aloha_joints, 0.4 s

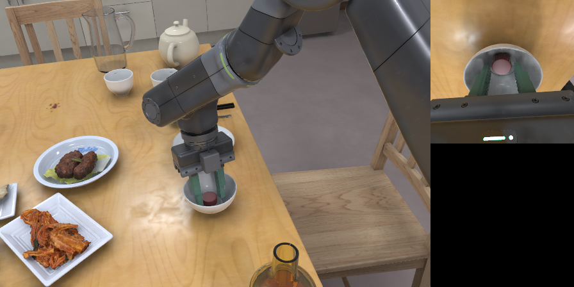R joints 57 53 74 5 62 -156, 310 -474 28, -2 17 -98, -99 -11 0, 38. Torso joints 347. Camera 463 86 579, -24 -77 -59, -94 33 -5
[0.995, 0.917, 1.292, 0.087, 1.090, -2.719, 0.35, 0.347]

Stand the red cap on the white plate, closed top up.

[0.995, 0.917, 1.291, 0.087, 1.091, -2.718, 0.26, 0.347]
